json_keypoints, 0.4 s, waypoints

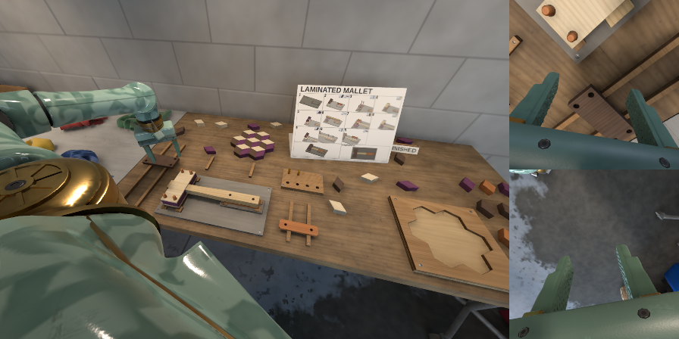R 371 -416 147, 0 0 -100, 100 0 0, 48. L 271 615 119, -1 0 -100, -90 43 1, 74. Base. Camera 119 54 554, 52 46 -72, 67 -75 0
{"right": {"points": [371.5, -415.3, 266.9, 337.5, -415.8, 147.0, 405.4, -415.8, 146.9]}, "left": {"points": [272.2, 614.9, 238.8, 228.2, 635.2, 119.4, 313.2, 595.2, 118.2]}, "base": [0.0, 0.0, 0.000]}

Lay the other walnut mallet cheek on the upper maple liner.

{"right": {"points": [372.2, -415.6, 266.8, 337.8, -415.9, 147.0, 405.7, -415.9, 146.7]}, "left": {"points": [271.3, 675.6, 231.5, 223.3, 671.8, 112.0, 316.8, 680.7, 111.1]}}
